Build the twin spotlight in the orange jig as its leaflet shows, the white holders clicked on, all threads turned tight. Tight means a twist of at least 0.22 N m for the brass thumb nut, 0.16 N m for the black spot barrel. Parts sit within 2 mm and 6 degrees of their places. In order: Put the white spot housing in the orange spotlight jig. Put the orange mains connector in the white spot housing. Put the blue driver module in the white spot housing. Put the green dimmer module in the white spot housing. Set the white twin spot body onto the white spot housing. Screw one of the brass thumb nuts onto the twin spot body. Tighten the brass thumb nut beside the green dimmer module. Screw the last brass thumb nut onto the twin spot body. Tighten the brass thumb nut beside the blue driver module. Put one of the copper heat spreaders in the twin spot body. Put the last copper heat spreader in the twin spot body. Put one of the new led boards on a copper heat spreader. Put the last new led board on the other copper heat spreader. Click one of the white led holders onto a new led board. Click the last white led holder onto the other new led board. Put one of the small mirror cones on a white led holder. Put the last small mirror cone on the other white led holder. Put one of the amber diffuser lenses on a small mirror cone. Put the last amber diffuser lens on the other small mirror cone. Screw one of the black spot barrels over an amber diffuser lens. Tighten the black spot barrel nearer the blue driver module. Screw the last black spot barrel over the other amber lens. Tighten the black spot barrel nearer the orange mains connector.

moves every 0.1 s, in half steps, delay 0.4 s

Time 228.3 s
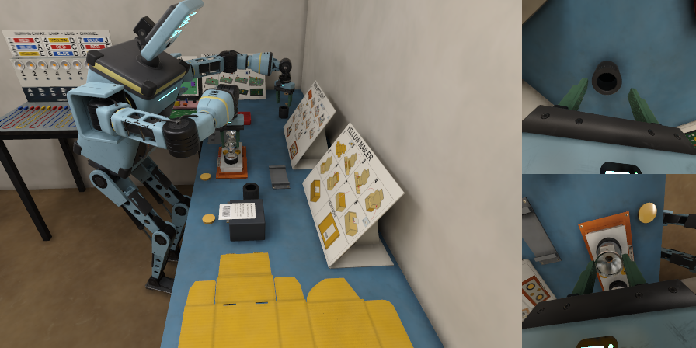C533 R469648526500600501400500493047e441603455 L532659675500600500425500566073e455599674

hold
hold
R500500500500500500512
hold
hold
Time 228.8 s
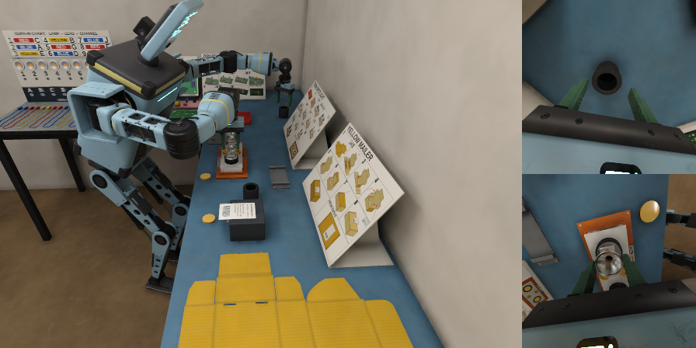C533 R469651527500600501400500493047e441605455 L532659675500600500425500566073e455599674

hold
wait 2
R500480500
R498458498
R488440492
R470440482500500500496
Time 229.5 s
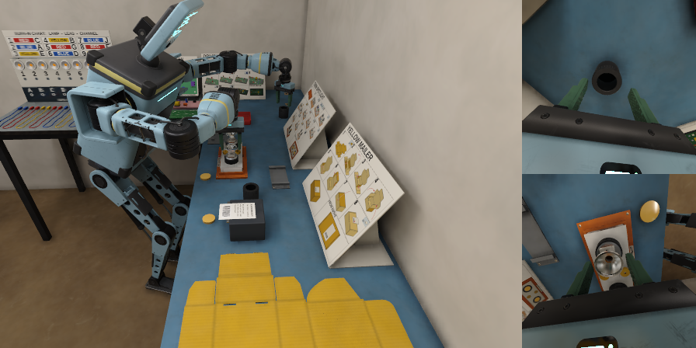C533 R469651527500600501400500493059e441605455 L532659675500600500425500566073e455599674

R444462466
R424496454498500500500
R424538454
R434570460e460534448
R446590468
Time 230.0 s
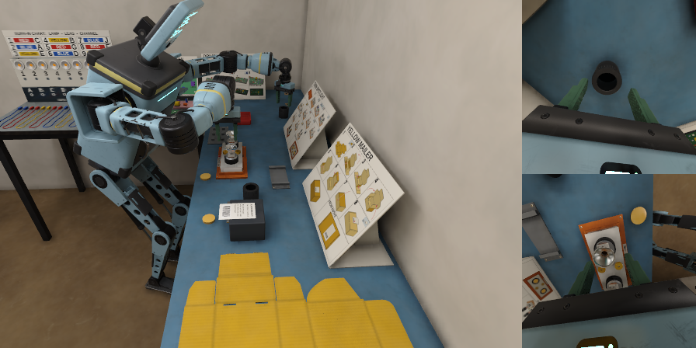C533 R464639524501600501400501493055e440599453 L532659675500600500425500566073e455599674

R456596476500500502500
R470588484
R482572490
R492548496
R498528498
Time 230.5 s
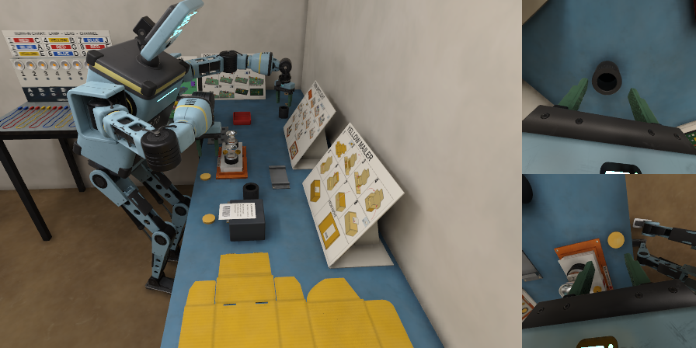C533 R447654513501600500400501493055e430605439 L532659675500600500425500566073e455599674

hold
R500502500
hold
hold
hold
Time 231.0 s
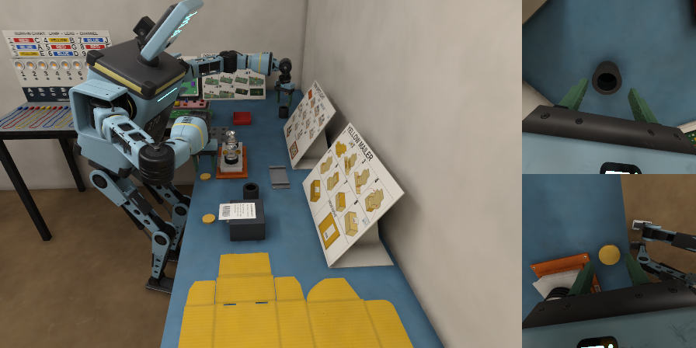C533 R444668511500600500400500493055e426615436 L532659675500600500425500566073e455599674

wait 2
R500520500500500500496
R498536500
R498534500
R500522500
hold
R498504500
hold
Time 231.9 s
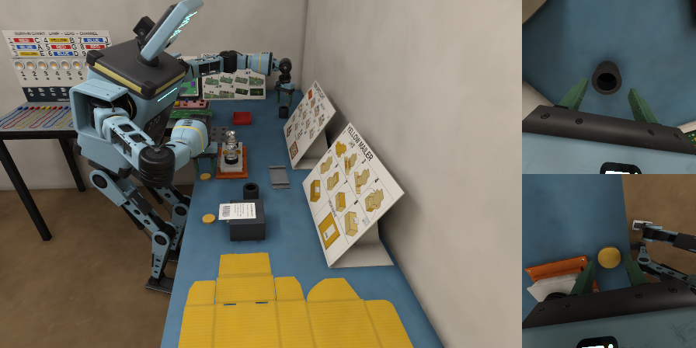C533 R443672511500600500400500493051e425617436 L532659675500600500425500566073e455599674

R500500500500500500496
hold
R500500500500500500496
R500500500
R500500500500500500496
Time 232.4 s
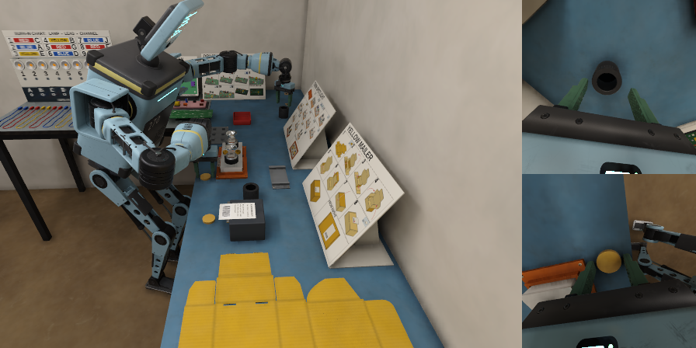C533 R443675511500600500400500493051e425619436 L532659675500600500425500566073e455599674

hold
R500500500500500500496
hold
hold
hold
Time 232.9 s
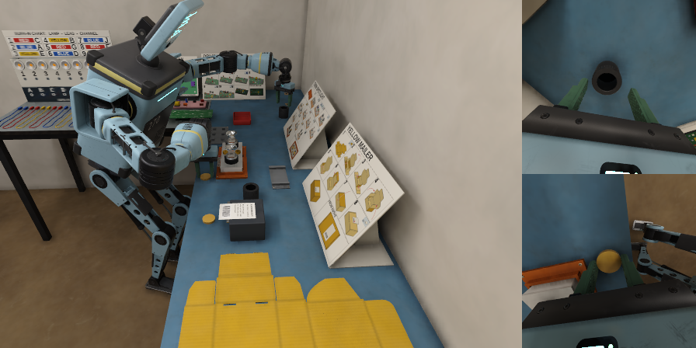C533 R443675511500600500400500493042e425619436 L532659675500600500425500566073e455599674

R502476504
R504450508e514468504
R512422522e528452516
R522402536e540446532
R530396550500500500500e548442546
R534402562
R542428578
R552452596
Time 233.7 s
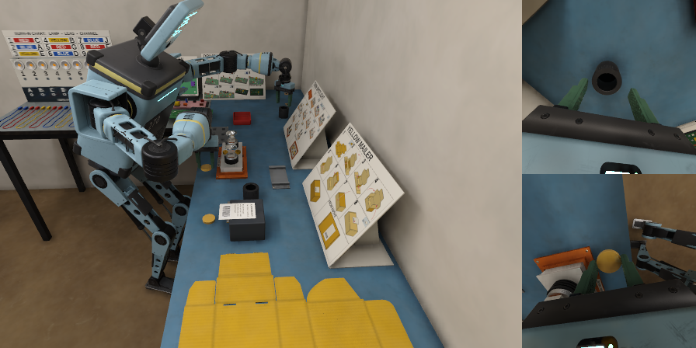C533 R445663514500600500400500493042e428613438 L532659675500600500425500566073e455599674

R556476606
R558490608
R552498596
R544500578
R528506548
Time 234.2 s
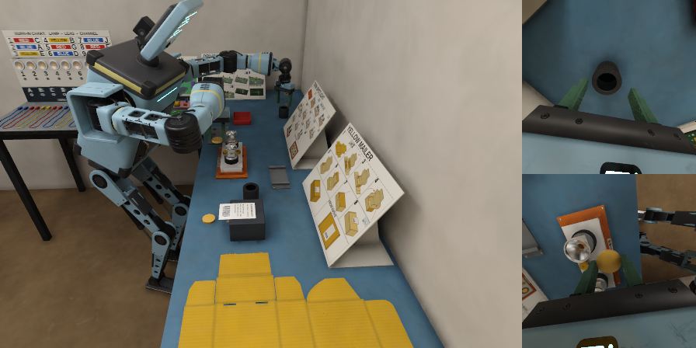C533 R456642535500600500400500493042e442601457 L532659675500600500425500566073e455599674

R514510522
R506508506
hold
R500502500
hold
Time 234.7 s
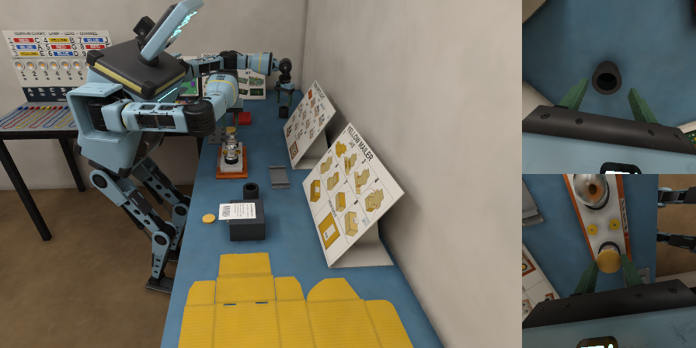C533 R467642555500600500400500493042e450599481 L532659675500600500425500566073e455599674

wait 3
R500508510
R498516518
R498516518
R500510512
R500510506
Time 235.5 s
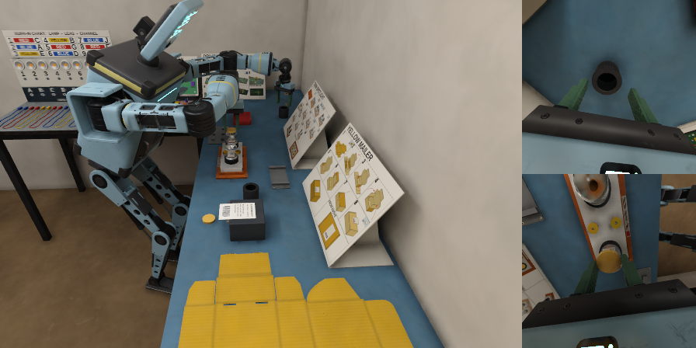C533 R467643556500600501400501493042e450600481 L532659675500600500425500566073e455599674

R500510502
R498510500
R498510500
hold
hold
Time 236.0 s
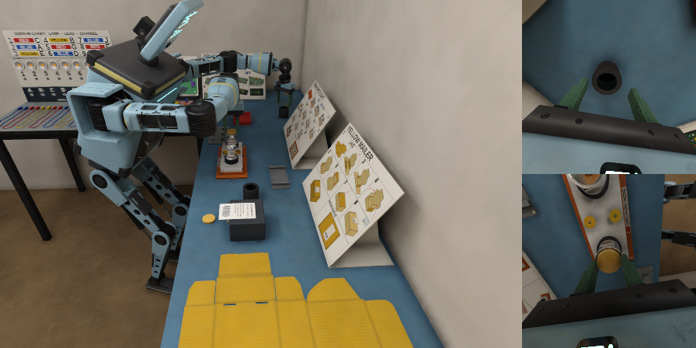C533 R467647559500600500400500494042e451601485 L532659675500600500425500566073e455599674

hold
R502504498
hold
hold
R500504498500500500511
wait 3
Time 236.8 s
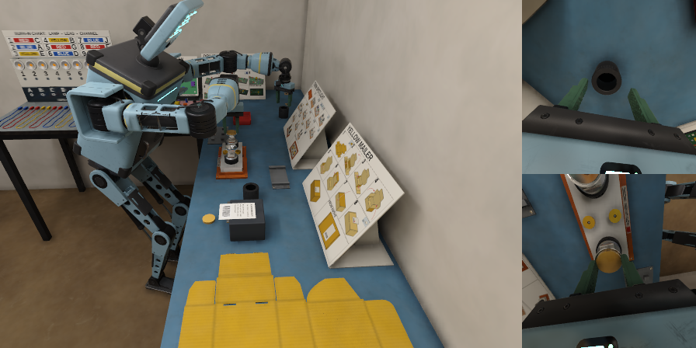C533 R467648559500600501400500493042e451602484 L532659675500600500425500566073e455599674

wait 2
R500480496
R500464488
R496470460500498500500
R492486428500494500503
R490496400500492500500
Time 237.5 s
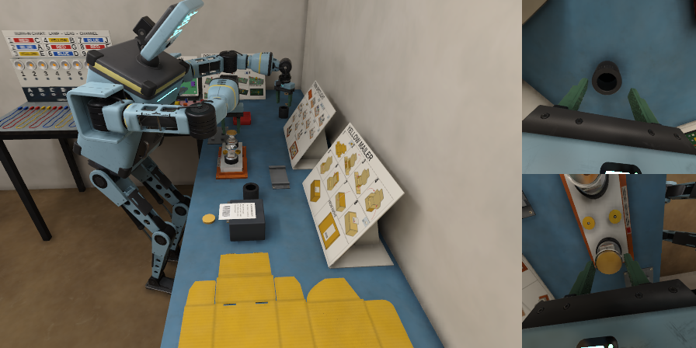C533 R467648559500600501400500493053e451602484 L532659675500600500425500566073e455599674

R488502386498492502500
R488504380498492502500e456502392
R488504380500492500500e446502392
R488506380500492500500e438506396
R488508380500492502500
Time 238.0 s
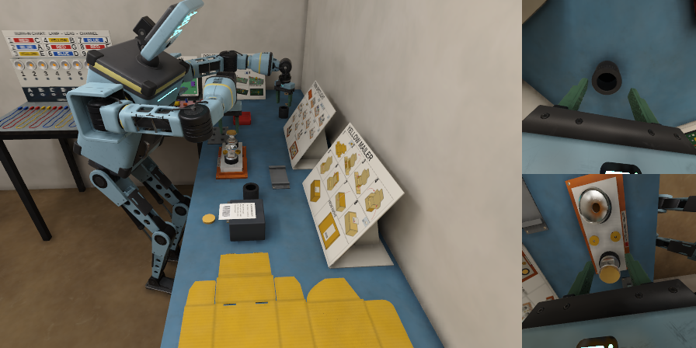C533 R466643545501600501401501490056e448600471 L532659675500600500425500566073e455599674

R488510380498492502500
R488512380498492500500
R488516380500492500500
R486518380500492502500
R488518382498492502500e410500442
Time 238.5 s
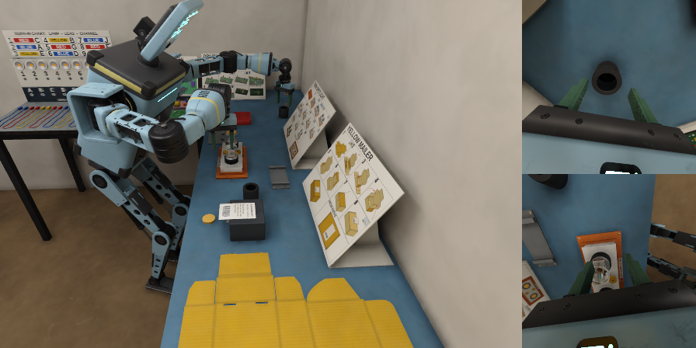C533 R462644512501600501402501482056e432602442 L532659675500600500425500566073e455599674

R488516382498492500500
R488516380500492500500
R488518382500494500500
R490514396498494500500
R492512416498494500500
